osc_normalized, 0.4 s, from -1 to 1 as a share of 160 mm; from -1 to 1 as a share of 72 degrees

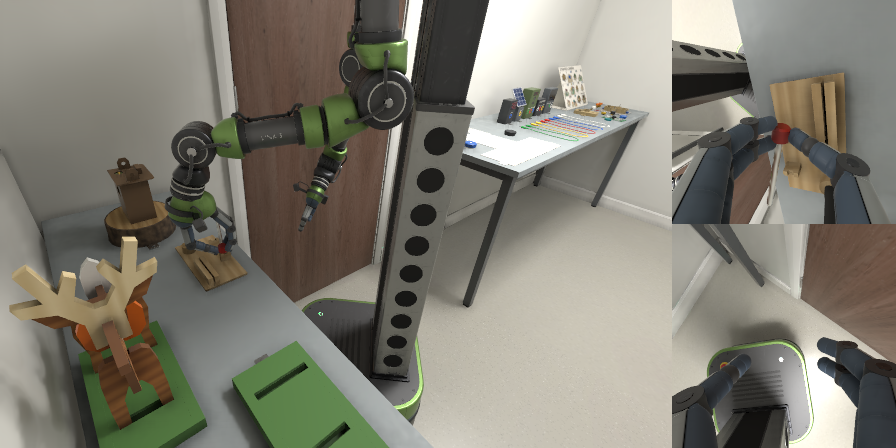R 230 -201 652, 32 5 -95, -7 -99 -7, 70, tips 0 -44 145, 12 43 146, -12 43 146. L 338 276 863, -29 -20 -94, 82 46 -35, 10, tips 0 12 144, 12 -16 146, -12 -14 146. Base. Camera 49 871 1312, 5 -85 -52, -99 -9 5

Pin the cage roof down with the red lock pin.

[0.000, 0.000, 0.000, 0.000, 0.000, 0.000, -0.12, 0.000, 0.000, 0.000, 0.000, 0.000, 0.000, 0.000, 0.000, 0.000, 0.360, 0.002, 0.419, 0.118, -0.181, 0.034, 1.00, 0.000, -0.033, -0.026, 0.000, 0.026, -0.019, 0.000, 0.025, -0.014, 0.000, 0.000, 0.000]
